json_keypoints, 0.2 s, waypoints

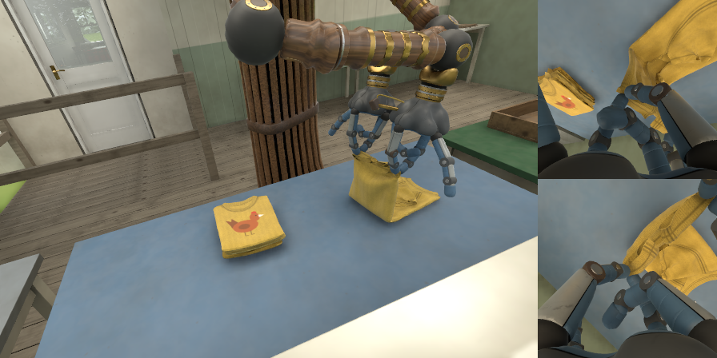R 549 -281 188, -14 -23 -96, 33 91 -26, 0, tips 0 -8 177, -26 0 113, 0 12 179, -139 0 161. L 413 -233 186, -4 -29 -95, 31 90 -29, 0, tips 0 8 177, 141 0 160, 0 -12 179, 26 0 113. Base. Camera 774 -930 586, -63 56 -54, 71 70 -11
{"right": {"points": [566.0, -254.2, 303.4, 545.9, -290.5, 190.3, 552.6, -272.0, 185.0], "thumb": [0.0, -7.9, 176.9], "index": [-25.7, 0.0, 113.3], "middle": [0.2, 12.1, 179.0], "ring": [-139.0, 0.0, 161.1]}, "left": {"points": [418.2, -197.3, 300.3, 416.3, -223.6, 182.8, 410.1, -241.7, 188.7], "thumb": [0.0, 7.8, 177.3], "index": [140.8, -0.4, 160.2], "middle": [-0.5, -11.8, 179.1], "ring": [25.8, 0.0, 112.9]}, "base": [0.0, 0.0, 0.000]}

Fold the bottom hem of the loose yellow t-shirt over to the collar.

{"right": {"points": [572.2, -236.3, 297.1, 551.2, -275.5, 185.1, 557.6, -257.4, 179.4], "thumb": [0.0, -2.8, 174.6], "index": [-25.6, 0.0, 113.3], "middle": [0.2, 5.5, 175.7], "ring": [-140.0, 0.0, 160.2]}, "left": {"points": [425.5, -180.2, 294.4, 422.5, -209.1, 177.6, 416.4, -227.0, 183.9], "thumb": [0.0, 3.1, 174.5], "index": [140.4, -0.3, 160.4], "middle": [-0.4, -6.3, 176.0], "ring": [25.7, 0.0, 113.5]}, "base": [0.1, 0.1, 0.001]}
